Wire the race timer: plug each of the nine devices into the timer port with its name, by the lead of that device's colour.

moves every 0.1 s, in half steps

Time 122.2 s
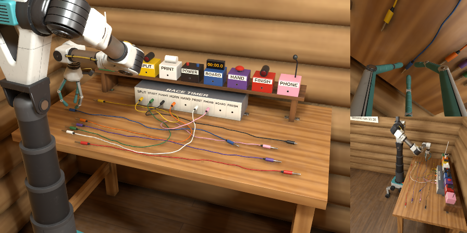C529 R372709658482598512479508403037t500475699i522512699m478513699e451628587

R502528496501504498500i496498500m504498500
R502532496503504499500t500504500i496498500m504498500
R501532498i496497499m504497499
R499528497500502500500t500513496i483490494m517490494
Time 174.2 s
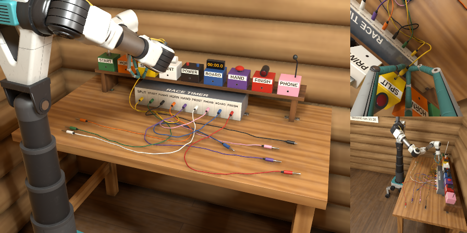C529 R452680674511597520401509515007t500484699i503503696m492504698e478620575

R502496513
R502498510
R499498506
hold
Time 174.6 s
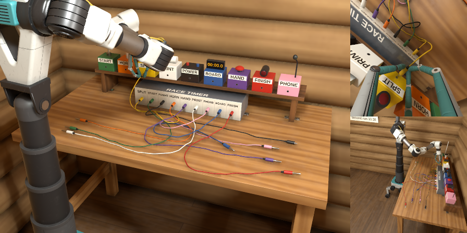C529 R452680676511597520402508515007t500484699i503503696m492504698e477620576

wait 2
R500498504t501521492i492486494m506488496
R502498510t501530487i482479487m518481489
R501496514t501532486i479478485m520480488
R502496517t501534485i477476483m522478486
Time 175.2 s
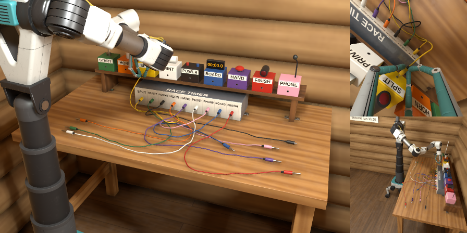C529 R453680677511597520401508515005t500485698i503503695m493504697e477619577

R503496520t501538482i473474479m526476483
R505496525503500499500t501542480i468471476m530473480
R502496522505500498500t501541480i467470474m532472478
R503496524508500497500t501539481m530472479
